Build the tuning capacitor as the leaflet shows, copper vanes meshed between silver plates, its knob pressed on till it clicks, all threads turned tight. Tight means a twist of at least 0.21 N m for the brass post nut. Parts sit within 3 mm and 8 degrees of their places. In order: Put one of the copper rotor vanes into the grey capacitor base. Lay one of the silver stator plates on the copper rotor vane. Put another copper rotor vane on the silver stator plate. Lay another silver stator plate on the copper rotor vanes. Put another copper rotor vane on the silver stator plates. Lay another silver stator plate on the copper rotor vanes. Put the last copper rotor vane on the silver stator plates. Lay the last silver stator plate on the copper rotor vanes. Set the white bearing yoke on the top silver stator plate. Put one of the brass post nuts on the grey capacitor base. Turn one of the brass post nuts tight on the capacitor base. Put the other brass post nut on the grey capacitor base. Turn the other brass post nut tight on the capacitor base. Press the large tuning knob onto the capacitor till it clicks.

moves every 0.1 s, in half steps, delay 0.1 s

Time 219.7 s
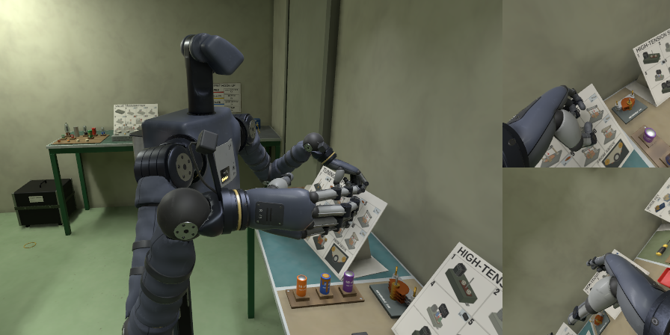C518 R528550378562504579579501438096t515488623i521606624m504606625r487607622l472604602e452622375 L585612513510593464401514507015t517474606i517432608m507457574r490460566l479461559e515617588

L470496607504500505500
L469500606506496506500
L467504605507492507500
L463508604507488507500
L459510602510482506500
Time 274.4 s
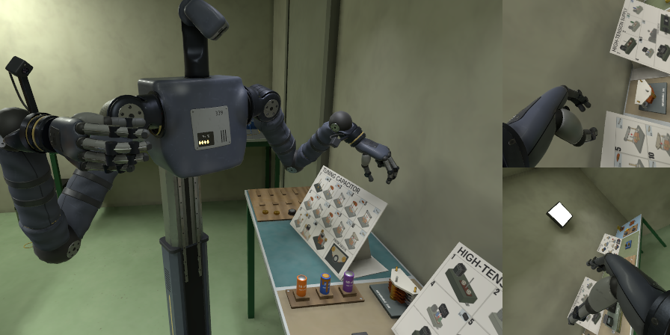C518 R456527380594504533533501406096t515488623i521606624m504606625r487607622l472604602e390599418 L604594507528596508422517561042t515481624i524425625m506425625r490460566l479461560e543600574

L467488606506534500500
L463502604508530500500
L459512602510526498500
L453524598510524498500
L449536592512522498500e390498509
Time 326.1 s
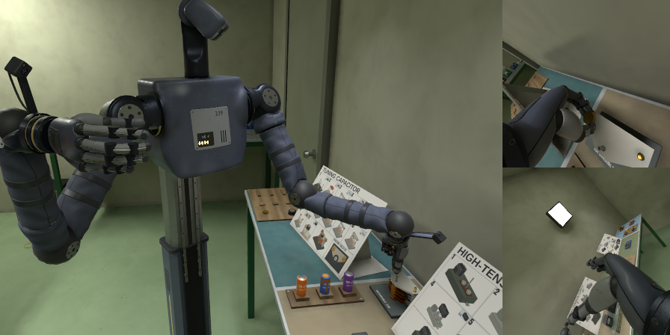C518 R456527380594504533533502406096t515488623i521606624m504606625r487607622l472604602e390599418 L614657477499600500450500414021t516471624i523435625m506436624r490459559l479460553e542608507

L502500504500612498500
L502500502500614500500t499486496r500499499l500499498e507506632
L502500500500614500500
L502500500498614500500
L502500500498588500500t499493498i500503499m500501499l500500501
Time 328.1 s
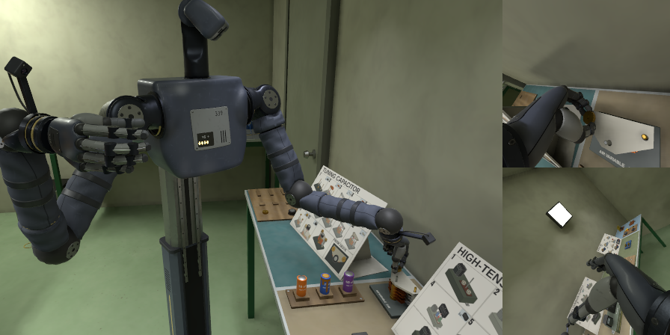C518 R456527380594504533533502406096t515488623i521606624m504606625r487607622l472604602e390599418 L614657477500600500437499423021t516471623i523435625m506435624r491460561l479460555e540611515

L502500502500592500500t497488497r499499497l500499498
L502500502500592500500i499503499l500499498
L502500502498594500500t496488497
L500500504498594500500r500499499l500499499e533472606
L500500506500572500500t497494499i500501500m500502500
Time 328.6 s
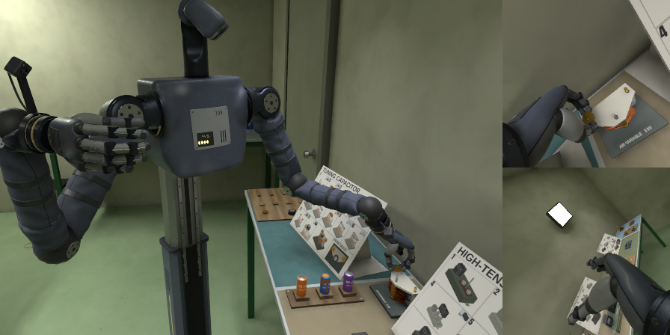C518 R456527380594504533533502406096t515488623i521606624m504606625r487607622l472604602e390599418 L614657477499600500400499504020t520470624i523436624m506435624r490459557l478459552e541612541

L502500506500538500500t499501500i501500500m500501500r500500501l500500501
L502500502t499502500i500499500m500499500r500501501l500501501
Lt499502500i500499500m500498500
hold
hold
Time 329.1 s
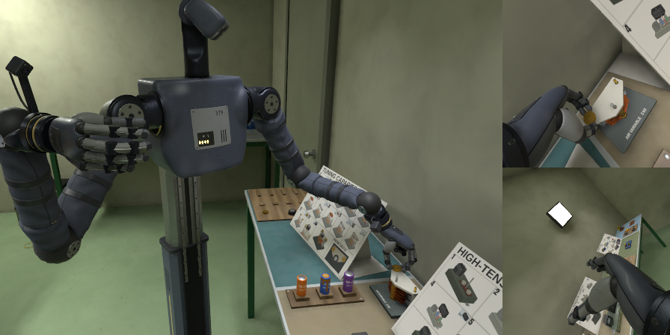C518 R456527380594504533533501406096t515488623i521606624m504606625r487607622l472604602e390599418 L614657478500600500404500529024t519473624i524434625m506434624r490459558l478459553e545608552

hold
L500500500500468500500
L500500500500436500500
L500498496500424500500
L498498496500424500500t497500500i500502501m500502501r500500508l501501507
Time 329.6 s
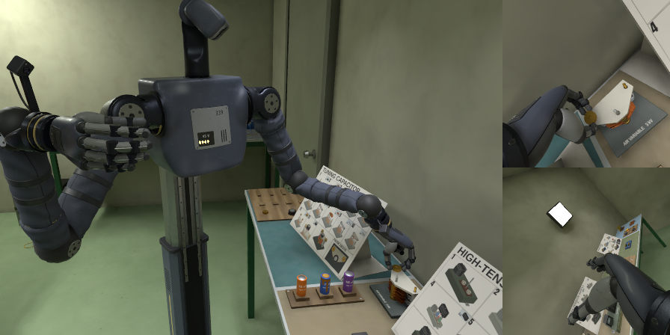C518 R457527381594504533533501406096t515488623i521606624m504606625r487607622l472604602e390599418 L614657478499600500400499506026t518474624i524433625m506434624r490460558l478460553e542611545

L500498498500422498500i500503501m500503501e490508416
L500500500502428500500i500504500m500504500
L500500498502454500500i500506500m500505500r500500502
L500500498500486500500i500501500m500505500
L498500500500514500500t501493499i499503499m500502499
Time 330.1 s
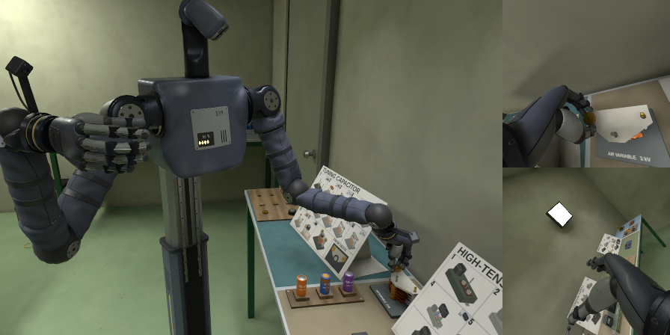C518 R457527380594504533533502406096t515488623i521606624m504606625r487607622l472604602e390599418 L615657477500600500416500446023t515475624i524437626m506437626r490460566l479461559e539613525

L498502500500530500500t502482495i498507497m500507496r500500498l500500498
L498502500500538500500t503473491i498513495m500511494r500500497
L500502500500538500500t502473490i498514495m500512494r500500497l501500497
L500502500500538500500i498515495m499512495r500500497
L500502498500538500500t499474491r500500497l501499498
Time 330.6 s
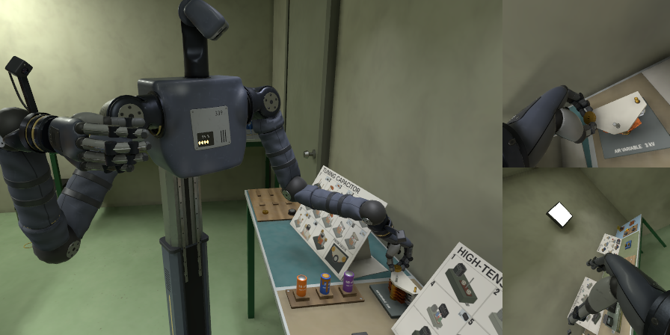C518 R456527380594504533533501406096t515488623i521606624m504606625r487607622l472604602e390599418 L614657478500600500404500473019t518471624i524437625m506439624r490460563l479461557e539614533

L500502498500540500500t497474491r500500497l500500498
L500502498498540500500r500500497l500500498
L500502500498538500500
L500502498500536500500t496475490r500499498l500499498e518486542
L500502498500522500500
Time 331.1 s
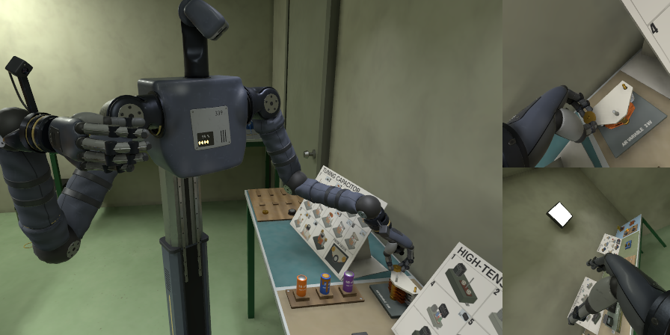C518 R456527381594504533533501406096t515488623i521606624m504606625r487607622l472604602e390599418 L614657478500600500400500508018t520471624i524436626m504440624r490460559l479460554e541612544

Lt494475490i498516494r500499498l500499498
hold
L500502498500502500500t493475491m501510496r499499499
hold
Lt495481494i497511497m501508497l500499499
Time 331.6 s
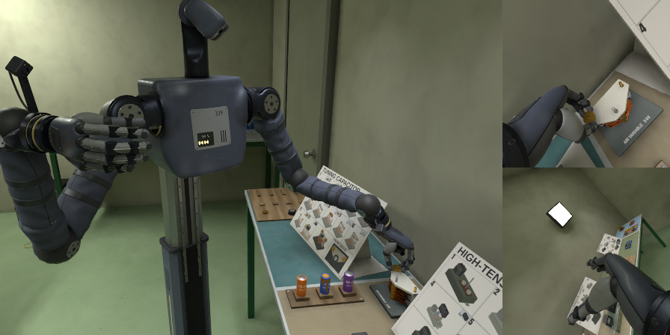C518 R456527380594504533533501406096t515488623i521606624m504606625r487607622l472604602e390599418 L614657478500600500401500515018t520471624i525437625m505439624r490459557l478459552e543611548

L500500498t498493498i499504499m500503499r501500500l500499500
L500498498t500501500i500499500m499500500l500501500
L500498498500498500500t500502500i501498500m500498500l500501501
L500498498500492500500t500503500i500497500m500497500
L500498500500464500500t500504500i500496500m500496500
L500498500500434500500t495496500i499506499m502499500r499501509l501502508
L500500498500420500500t495496500i499506499m502499500
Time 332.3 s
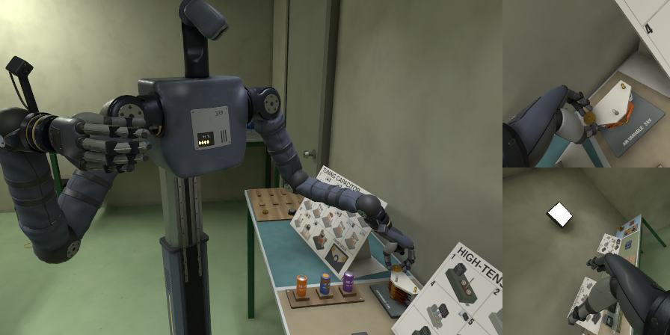C518 R456527381594504533533501406096t515488623i521606624m504606625r487607622l472604602e390599418 L614657478500600499400500503026t520475624i525433626m504436625r491459557l478459552e542612544

L500500500502424500500t496496500i499506500m502499500
L500500500502452500500t500495499i499502499m500502499l500500501
L500500502t503485496i498506498m500508497r500500498l500499498
L500500504500510500500t503481494i498509497m499511496r500500497l501500497
L500500504500526500500r500500497l501499497e506498534
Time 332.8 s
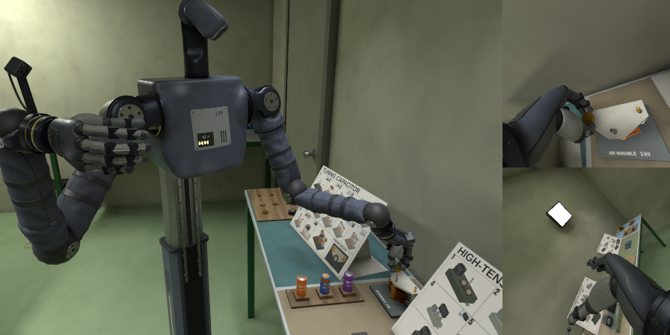C518 R456527380594504533533502406096t515488623i521606624m504606625r487607622l472604602e390599418 L614657477500600500411500455022t515472624i524437625m506434625r490460565l479461559e538614527

L500502504502532500500t503480493i498510497m500511496r500500497l501499497
L500502504502534500500t502477492i498511496m500511495r500500497
L500502504500534500500t501475491i498512496m500512495l500500498
L500502502500534500500t499475491r500499497l500500498
L500502502500536500500t497475491l500500498
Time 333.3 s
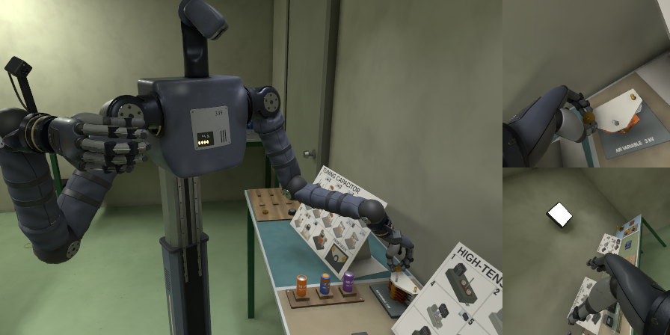C518 R456527380594504533533502406096t515488623i521606624m504606625r487607622l472604602e390599418 L614657477500600500402500480018t521470624i524438625m506437624r490460560l479460555e540613536

L500502502500536500500m500510496r500499497l500499498
L500502502500534500500
L500502502500532500500t492477491i498513495r500499498l500499498
L500502502500522500500
hold
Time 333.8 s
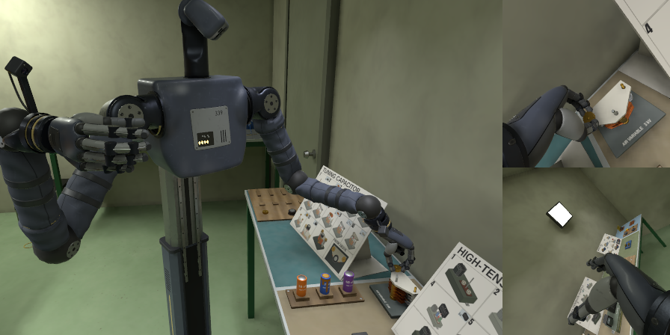C518 R456527380594504533533502406096t515488623i521606624m504606625r487607622l472604602e390599418 L614657477500600500401500511016t524469623i524437625m505438624r490458556l478459552e542611546

Lt489477491r499499500
hold
L500500502t492483494i499510497m500507497r500499500
Lt497494498i500503499m500503499r501500500
L500498502500500500500t500501500i500499500m500499500
Lt500502500i500498500m500498500r500501500
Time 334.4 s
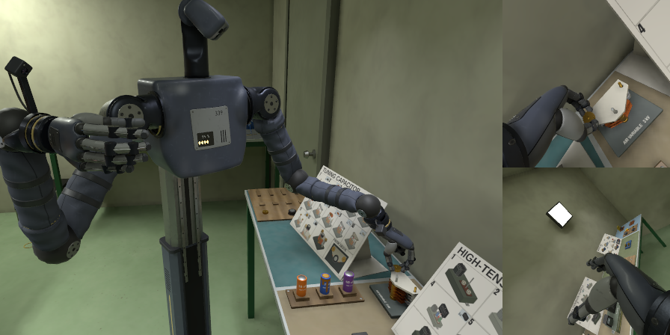C518 R456527380594504533533502406096t515488623i521606624m504606625r487607622l472604602e390599418 L614657477500600500401500514017t524469623i524437625m505438624r490457556l478459551e542611547

L500498500498494500500t499503500i499497500m500497500
L500498500500466500500t499503500i500497500m500496500
L500500500500436500500t490502501i500504500m501502501r500502510l501502509e484516430
L500500498500420500500t490502501i500504500m501503501
L500498498500422500500i500505500
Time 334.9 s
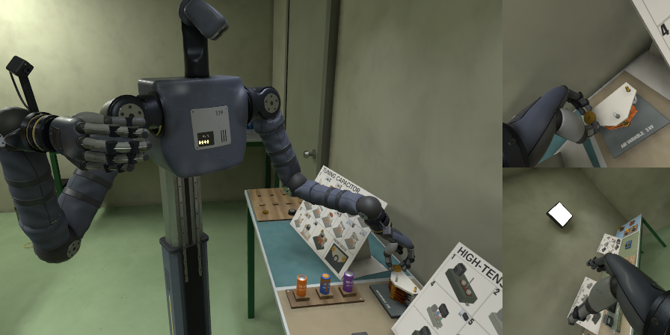C518 R456527381594504533533501406096t515488623i521606624m504606625r487607622l472604602e390599418 L614657478500600500401500489025t522474624i524434625m505434625r490459558l479460553e540613540

L500498498500452500500i500499500m501505500
Lt500493499i499503499m500503499
L498500500500512500500t501482495i499508497m500508496r500500498l500500498
L498502500500526500500t502473491i498513496m499512494r500500497
L500502500500532500500t501480494i499510497m500510496l501500497
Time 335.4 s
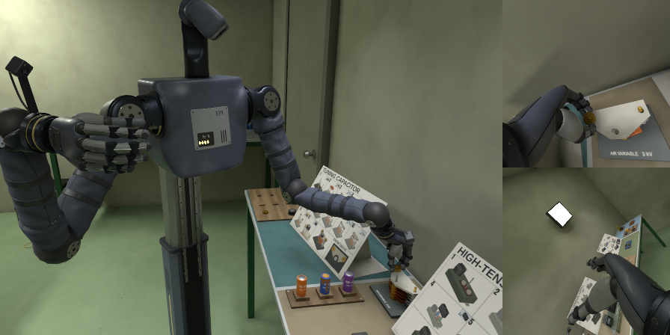C518 R456527380594504533533501406096t515488623i521606624m504606625r487607622l472604602e390599418 L614657477500600499409500458021t515473624i524437625m506437625r490460566l479461559e538614529

L500502500500534500500t500479494i498511497m500510496r500500497
L500502500500534500500t499476492i498513496r500500497l501500498
L500502498500534500500t498474490i498514495m500511495l500500498e512494542
L500502498500534500500t496474490r500500497l500500498
L500502502500534500500m500513494l500500498
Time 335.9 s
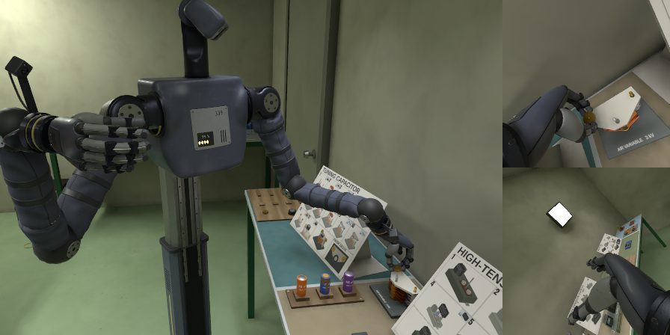C518 R456527380594504533533501406096t515488623i521606624m504606625r487607622l472604602e390599418 L614657477500600500401500487019t519471624i524438625m506437625r491460561l479461555e540613538

L500502502500534500500t495476491r499500497l500500498
L500502502500532500500
L500500502500520500500t493475491r500499498l500499498
Lm499511495
L500500498500502500500
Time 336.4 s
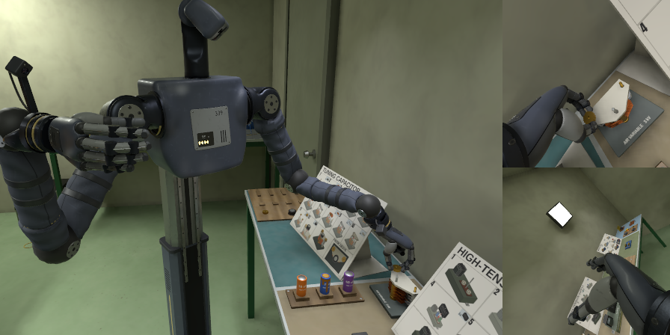C518 R456527381594504533533501406096t515488623i521606624m504606625r487607622l472604602e390599418 L614657478500600500401500514018t519471624i524437625m506438624r490460557l479460552e543611547

Lt494475490r499498499l500499499
Lt495481494i498510497m500508497r499499500
L500498500t499494498i499503499m501503499r500501500
Lt501501500i500499500m501499500l500501501
L500498500500500500500t500502500i500498500m500498500
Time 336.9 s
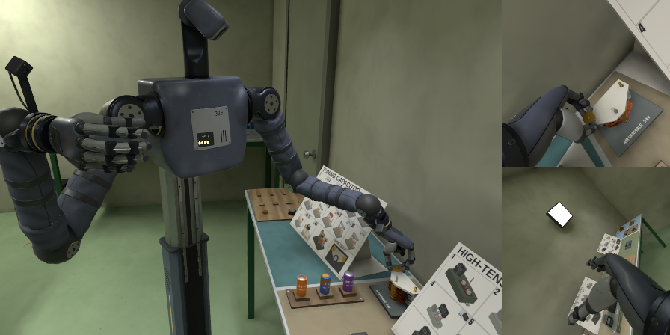C518 R456527380594504533533501406096t515488623i521606624m504606625r487607622l472604602e390599418 L614657477500600500401500514020t519472624i524436625m505438625r490459557l478459551e543611547

L500498500500492500500t500503500i500497500m500497500
L500498500500464500500t499503500i500496500m500496500
L500500500500436500500t496500500i500504500m501504500r500500509l501501508
L500500498500422500500t496500500i500504500m501504500
L500500498500422500500i499505500e492502414
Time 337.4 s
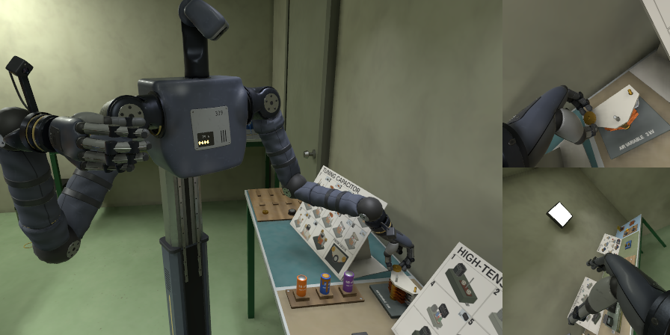C518 R456527381594504533533501406096t515488623i521606624m504606625r487607622l472604602e390599418 L614657478500600499402500482025t517475624i524435625m506436625r490460562l479461556e540613539

L498498498502450500500t500494499i499502499
L498500500502484500500t501484496i499506498m499507497r500500498l500500498
L498502502500510500500t502475492i498511496m499512494r500500497
L498500502500526500500t502474491i498512496m499514494l501500497
L498502502500534500500t502474491i498513496m500514494r500500497l501499497
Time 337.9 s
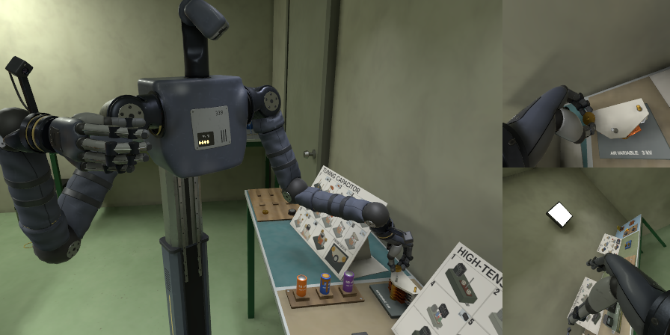C518 R456527380594504533533502406096t515488623i521606624m504606625r487607622l472604602e390599418 L614657477500600500409500458020t516472624i524438625m506436625r490460564l479461558e539614529

L500502502500534500500t500475491r500500497
L500502502500534500500r500500497l500500498
L500502502500534500500r500500497l500500498
L500502502500534500500
L500502502500534500500t496476491r500499498l500499498
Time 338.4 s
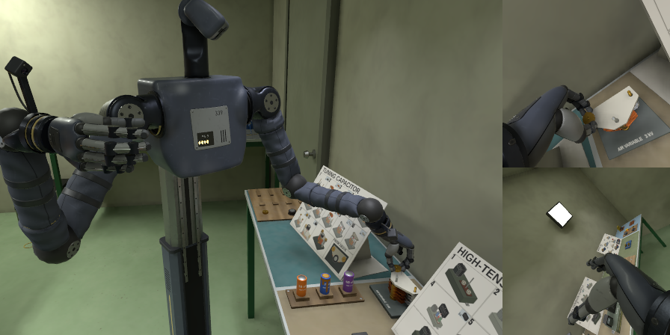C518 R456527380594504533533502406096t515488623i521606624m504606625r487607622l472604602e390599418 L614657477500600500401500487018t520471624i524438625m506437625r491460559l479460554e540613538

L500502502500534502500
L500502502500532502500t492476492r499499498l500499498
L498502502500522500500
Lt490476491r499499499l500499499
hold
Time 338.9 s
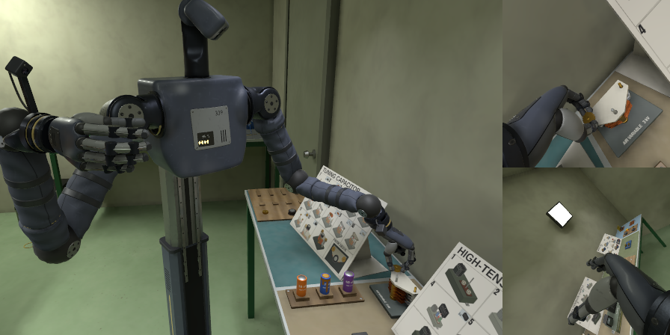C518 R456527380594504533533501406096t515488623i521606624m504606625r487607622l472604602e390599418 L614657477500600500401500515017t522470624i524438625m506437625r490459556l478459551e542611546

hold
L500500502t494488497i499506498m500506498
L500498502t501500500i500501500m500501500
Lt500502500i500499500m500499500
L500498502t499502500i500498500m500497500
Lt498503500i500497500m500496500
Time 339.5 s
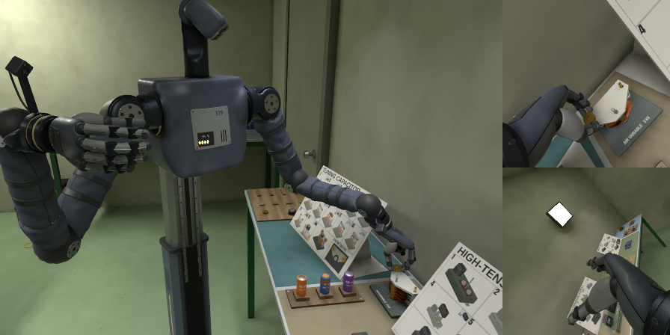C518 R456527380594504533533501406096t515488623i521606624m504606625r487607622l472604602e390599418 L614657477500600500401500515021t524472624i524436625m506436625r490458556l478458551e542611547

L500496500t497507500i500491500m500492500r500501502l500501502
L500492500t494509500i500490500m500492500r501503503l500501503
L500488500t494506500i500493500r500501506l501502505
L500480500r500500504l500500503
L500468500t498501500i500499500m500498500r500500503l501501505
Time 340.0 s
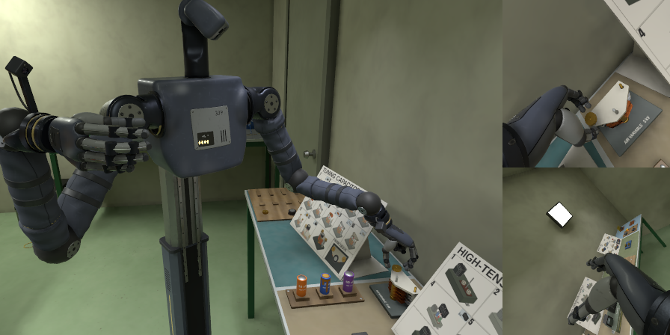C518 R456527380594504533533501406096t515488623i521606624m504606625r487607622l472604602e390599418 L614655477500600500401500515039t518481624i524426625m506427625r490461560l478460554e543611547

L502446496502510494500t499501500r500500502l501501503
L504424492502520488500r500500502l501501503e528482522
L504404488502528484500t499500500r500500502
L506394486504532482500r500500502
L506390486506532482500
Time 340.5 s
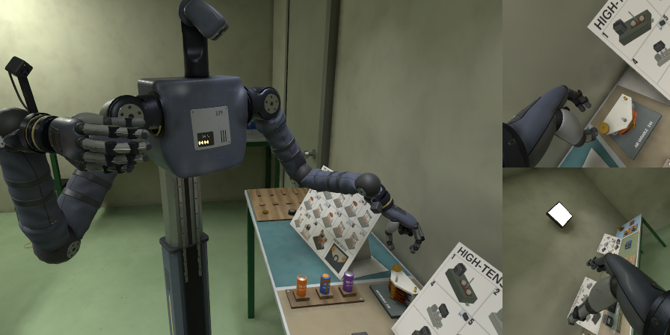C518 R456527380594504533533501406096t515488623i521606624m504606625r487607622l472604602e390599418 L615635475510600501405509531042t515482624i524425625m506425625r490460565l479461559e548607551

L506390486508530482500
L506390484508532482500
L504392486508532482500
L502394494510532484500
L498400502512532484500e548446520
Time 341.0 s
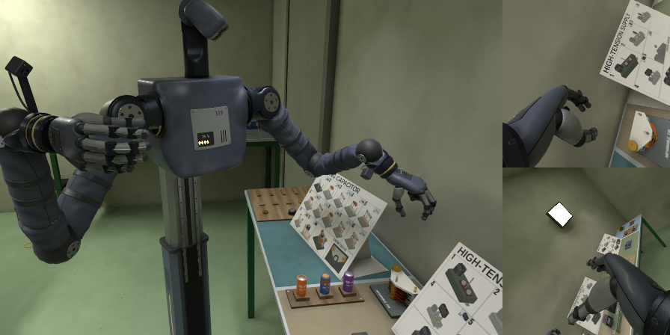C518 R456527380594504533533501406096t515488623i521606624m504606625r487607622l472604602e390599418 L617608472526597503419520556042t515482624i524425625m506425625r490460565l479461560e560598554

L492414520512534486500
L484430538512534490500
L474450560512534494500
L466468578512536498500e477466590
L461486592510536500500e447492588
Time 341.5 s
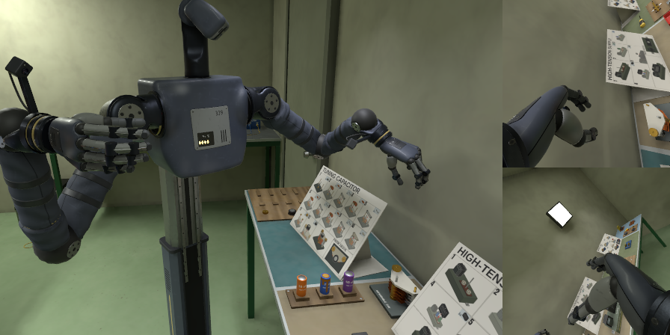C518 R456527380594504533533502406096t515488623i521606624m504606625r487607622l472604602e390599418 L614586481538592503446519582042t515482624i524425625m506425625r490460565l479461560e568583567

L457498600510534502500e424516576
L457506604510532502500
L457510604510530502500
L457512604510530504500
L457514604510528504500
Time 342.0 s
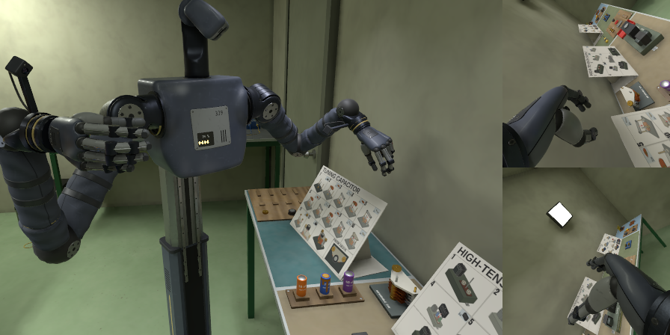C518 R456527380594504533533501406096t515488623i521606624m504606625r487607622l472604602e390599418 L603585505538592499472512595042t515482624i524425625m506425625r490460565l479461560e547587586

L455518604510526504500
L453524602508524504500
L451532600506518506500
L447540596506514506500
L445546592506510506500
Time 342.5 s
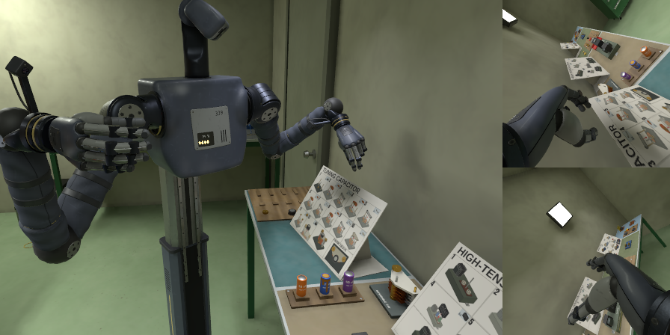C518 R456527380594504533533501406096t515488623i521606624m504606625r487607622l472604602e390599418 L588591535536593497497505600042t515482624i524425625m506425625r490460565l479461560e523592593

L445550588504506508500
L442556584502502508500
L442560578500498508500
L442562576500496508500
L442562574500496508500e418500474
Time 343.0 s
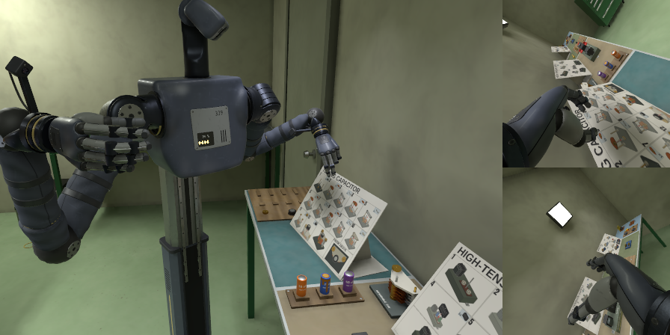C518 R456527380594504533533501406096t515488623i521606624m504606625r487607622l472604602e390599418 L574604555531595497501503600042t515482624i524425625m506425625r490460565l479461560e495594592

L442562572500496508500
L442562572500496508500
L442562574500496508500
L440562572500494508500
L440560570500492510500e450464502
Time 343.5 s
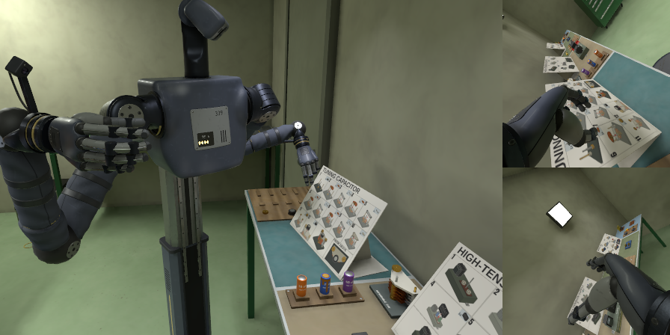C518 R456527380594504533533501406096t515488623i521606624m504606625r487607622l472604602e390599418 L556622577524597497497504600042t515482624i524425625m506425625r490460565l479461560e475592586

L440560568500492510500e452438522
L438562568498488510500e456428528
L436562566498484510500e464432526
L434562564500480512500e472438524
L432562560500476514500e480458512
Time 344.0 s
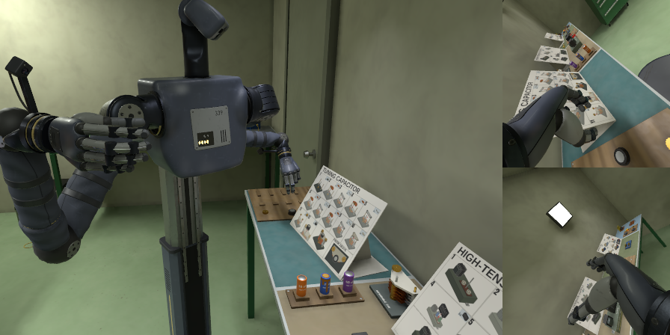C518 R456527380594504533533501406096t515488623i521606624m504606625r487607622l472604602e390599418 L541638594516599497487505599042t515482624i524425625m506425625r490460565l479461560e463577590

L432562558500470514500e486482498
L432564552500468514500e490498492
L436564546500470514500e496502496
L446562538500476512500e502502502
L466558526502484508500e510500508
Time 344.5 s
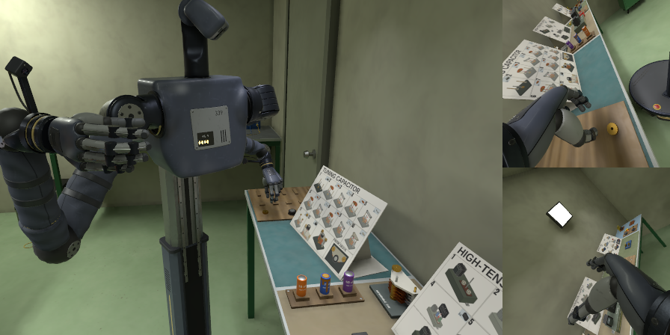C518 R456527380594504533533501406096t515488623i521606624m504606625r487607622l472604602e390599418 L520657610503600499459502591042t515482624i524425625m506425625r490460565l479461560e460572590

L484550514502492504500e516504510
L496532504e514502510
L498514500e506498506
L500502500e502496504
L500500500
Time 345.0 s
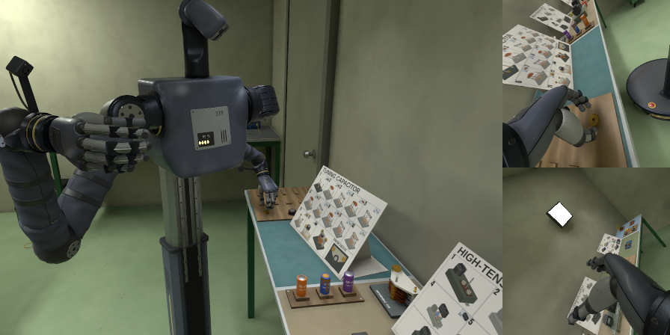C518 R457527380594504533533501406096t515488623i521606624m504606625r487607622l472604602e390599418 L517666612500600500454500589042t515482624i524425625m506425625r490460565l479461560e463573592

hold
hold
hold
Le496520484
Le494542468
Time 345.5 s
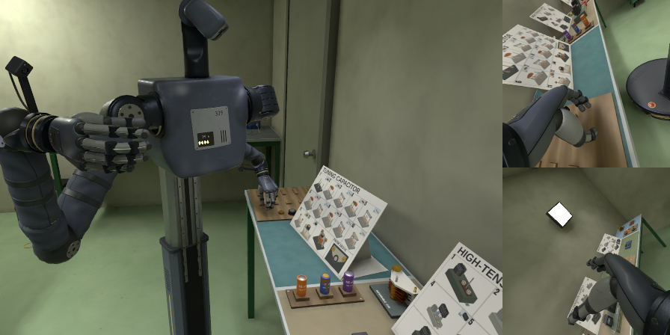C518 R456527380594504533533501406096t515488623i521606624m504606625r487607622l472604602e390599418 L517666613500600500454500589042t515482624i524425625m506425625r490460565l479461560e463572593

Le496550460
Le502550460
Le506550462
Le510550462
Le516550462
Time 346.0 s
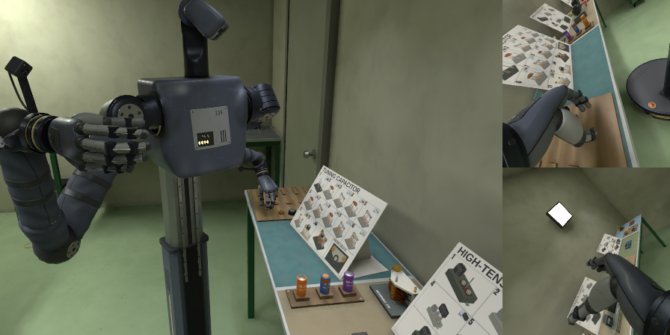C518 R456527380594504533533502406096t515488623i521606624m504606625r487607622l472604602e390599418 L516666612501600500454501589042t515482624i524425625m506425625r490460565l479461560e463585583

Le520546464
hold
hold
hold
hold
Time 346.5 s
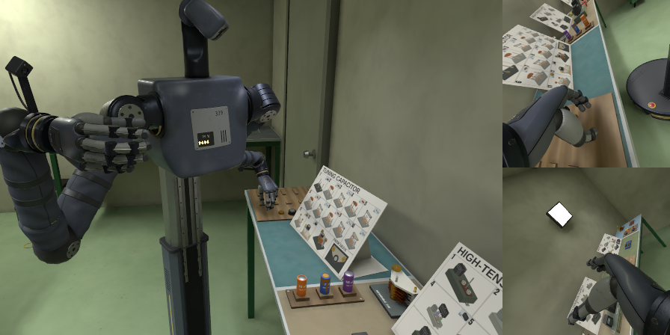C518 R456527380594504533533501406096t515488623i521606624m504606625r487607622l472604602e390599418 L516666612500600500454500589042t515482624i524425625m506425625r490460565l479461560e466594576

L516482500e504504498
L528470496
L526490496500498502500
L518518498
L510524500500500500500
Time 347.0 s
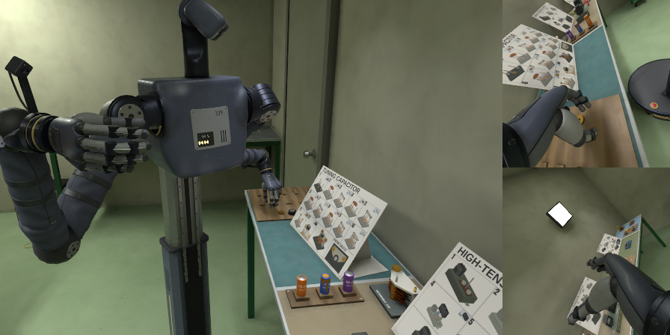C518 R456527380594504533533502406096t515488623i521606624m504606625r487607622l472604602e390599418 L521664612499600500453500588042t515482624i524425625m506425625r490460565l479461560e467594577

L502514500
hold
hold
hold
hold
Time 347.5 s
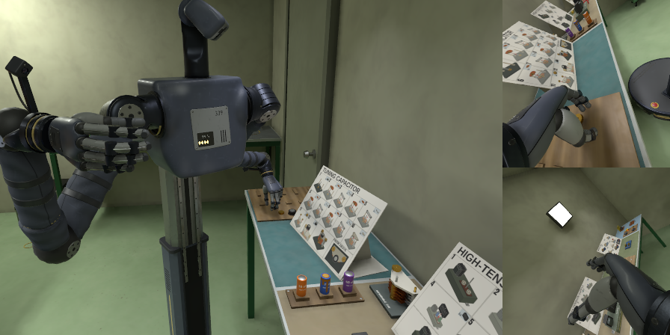C518 R456527380594504533533501406096t515488623i521606624m504606625r487607622l472604602e390599418 L522666612500600500453500588042t515482624i524425625m506425625r490460565l479461560e469595577

L522500500
L542500498
L554500496
L552500496
L540500496
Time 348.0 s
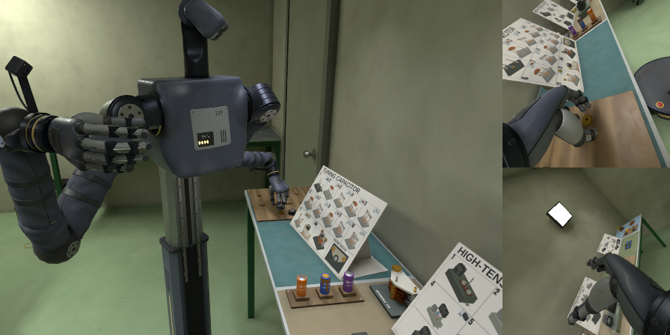C518 R456527380594504533533501406096t515488623i521606624m504606625r487607622l472604602e390599418 L531666611500600500453500588042t515482624i524425625m506425625r490460565l479461560e473597578

L524500498
L510500500
hold
hold
hold
L500512500
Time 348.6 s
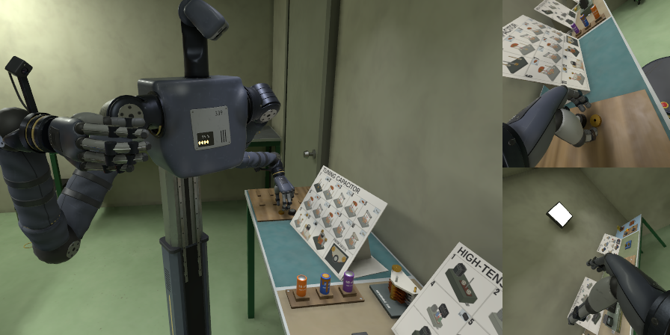C518 R456527380594504533533501406096t515488623i521606624m504606625r487607622l472604602e390599418 L535666611500600500453500588042t515482624i524425625m506425625r490460565l479461560e477598580

L500524500
L500528502
L500526502
L500522500
L500516500
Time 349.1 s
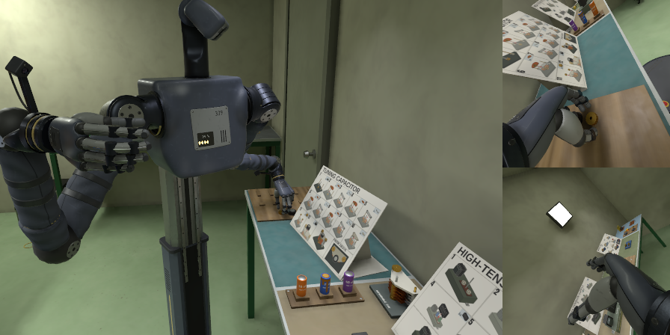C518 R456527380594504533533501406096t515488623i521606624m504606625r487607622l472604602e390599418 L535672611500600500453500588042t515482624i524425625m506425625r490460565l479461560e479599580

hold
hold
Lt500496500i500504500m500504500
Li500505500m500505500
Lt500496500i500505500m500505500
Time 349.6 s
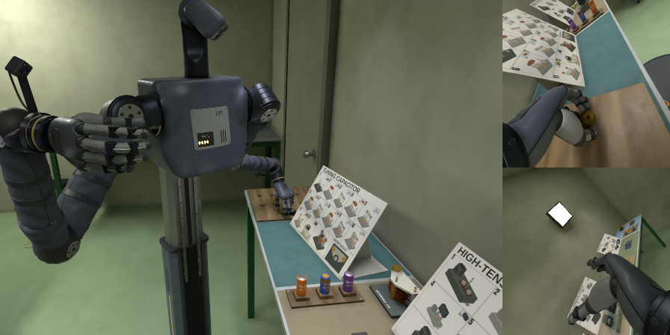C518 R456527380594504533533501406096t515488623i521606624m504606625r487607622l472604602e390599418 L535674611500600500453500588038t515480624i524427625m506427625r490460565l479461560e480599580

Lt500496500i500505500m500505500
Li500506500m500505500
Lt500497500i500506500m500505500
Lt500497500i500506500m500505500
L500502500t500496500i499506500m500505500
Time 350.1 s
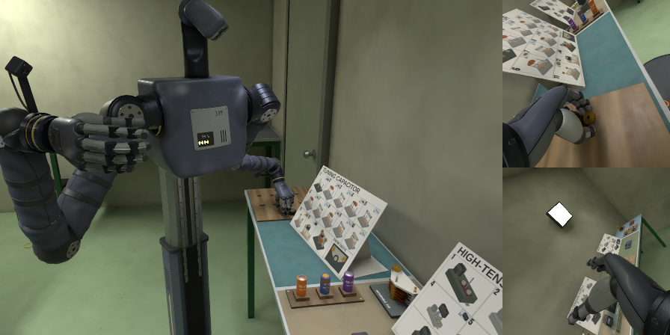C518 R456527380594504533533501406096t515488623i521606624m504606625r487607622l472604602e390599418 L535674611500600500453500588026t515475624i524434626m506434625r490460565l479461560e480599580

Lt500499500i499507499m500505500
Lt500498500i499503499m500501500
Lt500492498i499504498m500502498r500499499l500500499
Lt501485496i499505498m500504497r500500497l500500497
L500500500t501484496i499507498m500505498
